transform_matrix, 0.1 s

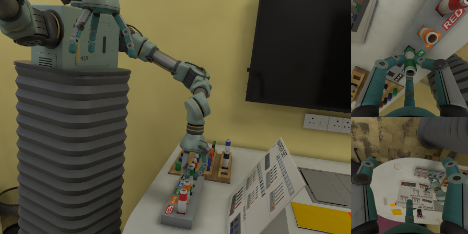R 377 -243 516, 0 0 -100, 0 100 0, 142, tips 0 -82 147, 71 41 147, -71 41 147. L 499 97 112, 0 0 -100, -7 -100 0, 19, tips 0 18 146, 15 -8 146, -16 -9 146. Base. Camera 957 -818 534, -50 84 -21, 85 52 9
right matrix: -1.000 0.000 -0.002 0.377 0.000 1.000 0.000 -0.243 0.002 0.000 -1.000 0.516; gripper: 0.142; thumb: 0.000 -0.082 0.147; index: 0.071 0.041 0.147; middle: -0.071 0.041 0.147
left matrix: 0.998 -0.067 0.002 0.499 -0.067 -0.998 0.001 0.097 0.002 -0.001 -1.000 0.112; gripper: 0.019; thumb: 0.000 0.018 0.146; index: 0.015 -0.008 0.146; middle: -0.016 -0.009 0.146
base: 0.000 0.000 0.000

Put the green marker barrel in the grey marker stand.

left matrix: 0.998 -0.054 0.008 0.499 -0.054 -0.998 -0.010 0.099 0.008 0.010 -1.000 0.109; gripper: 0.004; thumb: 0.000 0.006 0.141; index: 0.003 0.001 0.140; middle: -0.005 0.000 0.139
